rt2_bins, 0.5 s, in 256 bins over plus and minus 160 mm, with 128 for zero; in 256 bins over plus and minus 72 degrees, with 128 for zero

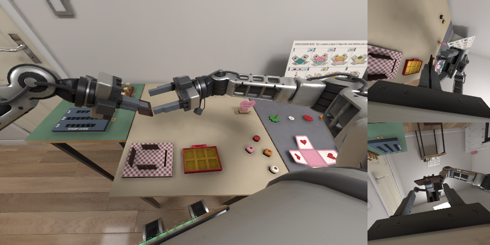R 409 -43 1028, 4 100 -9, -100 3 -3, 70. L 411 -4 1013, 0 -82 -58, -4 -57 82, 2. Base. Head -20 50. Camera 112 -26 1266, 60 -22 -77, -34 -94 0

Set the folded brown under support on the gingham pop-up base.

0 128 112 129 127 128 128 92 120 125 117 140 126 125 255 128 128 128 128 128
